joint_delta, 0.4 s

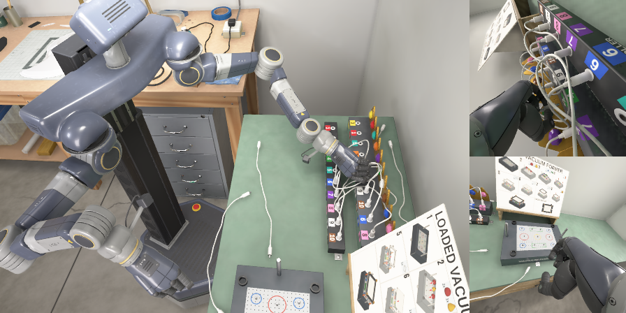R joints 89 81 -64 110 83 -78 33, 439 -353 258, 5 25 -97, 99 -17 0, 17, tips 17 25 106, 17 69 108, 7 44 74, -10 40 66, -22 39 59. L joints 45 74 -106 74 -7 -26 20, 715 266 99, 75 51 -42, -56 83 -1, 0, tips 18 -37 105, 18 -59 107, 7 -45 62, -10 -42 56, -22 -42 51. Torso joints 554. Base. Camera 792 -530 1032, -41 53 -74, 85 51 -11

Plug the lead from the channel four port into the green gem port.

R500500500500500500500501t500499500i500501500m500500500r500500500l500500500 L499490504494490503501500t501490495i502509495m500500500r500500500l500500500
